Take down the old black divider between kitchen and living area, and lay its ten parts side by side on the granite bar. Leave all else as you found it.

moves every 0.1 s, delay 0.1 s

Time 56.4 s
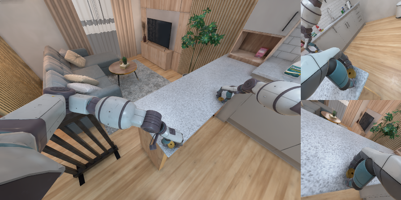C546 R653654402500600500484500599036t522529653i530585655m506586655e639561272 L532654307500600499400500496036t521472653i530414655m506416655e395587334 E520546

Rt500497500i500503500m500503500 L500501500t500503500i500497500m500497500
Rt500492500i500508500m500508500 Lt500507500i500493500m500490500
Rt500489500i500512500m500510500 Lt500511500i500491500m500489500
Rt500489500i500512500m500507500 Lt500511500i500494500
Rt500492500i500509500m500505500 Lt500509500m500495500
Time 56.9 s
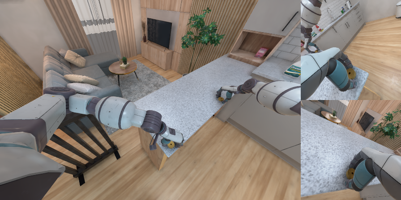C546 R653654402500600500484500599049t522523653i530592655m506592655e640561272 L532654307500600499400500496049t521477653i530408655m506408655e395587334 E520546

Rt499500500
R500499501t500503500m500502500 L500498501t500499500m500497500
R500491501500502500500t500505500m500500499 L500489501t500496500
R500479500500504500500t501513498i500493499m500496499 L500479501t500498500i500496500m500497500
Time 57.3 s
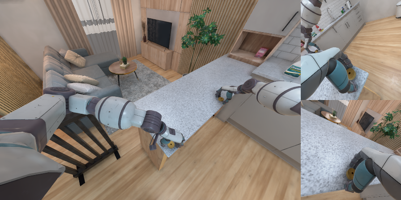C546 R653653401500600500484500599059t521519653i530600655m506597655e640560271 L532653307500600499400500496060t521484653i530405655m506403655e395586334 E520546

R501466499500505500500t501522496i500485498m500492498e509470494 L497471505t500503500i500493500m500495500
R501460498500506500500t502524496i500483498m500492499e510466493 L493470511t500508500i500490500m500492500
R503457494500507500500t501508499i500494500m500498500e512464488 L481479527t500509500i500491500m500492500e477471499
R506461488499507500500t499484503i500510502m500510502e514466483 L469492542501499500500t500506500e464470489
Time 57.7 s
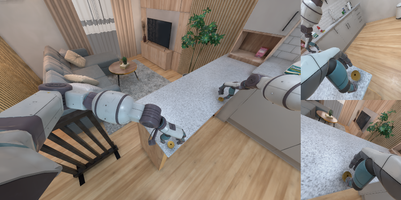C546 R653641402500600501491499600030t522538650i530587653m506590653e643550269 L530643309501600500400501496067t521485653i530399655m506398655e393580336 E520546

R514461479500508500500t498470504i500520502m500516502e517465475 L459500549502496499500e453473479
R519465471500509501500t499473502i500517501m500514501e519468468 L452504545504493498500e449479470
R524472462500509501500e521473462 L447505539507490497500e446482462
R526476458499508501500e520477459 L445504534509488496500e447483457
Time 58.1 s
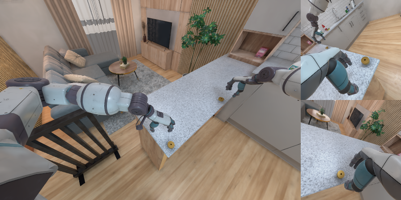C546 R660624391500600501505499600069t521514653i530604655m506604655e652533254 L512642330502600504401503490078t521491653i530393655m506393655e370568324 E520546

R527479457499508500500t500498500e518481458 L442504529510488496500e448481452
R528480458499508500500e516484458 L439503526512488496500e451478449
R527479459500508500500e516492455 L437501521514491496500
R527481458499508501500e515501454 L436500516515494497500
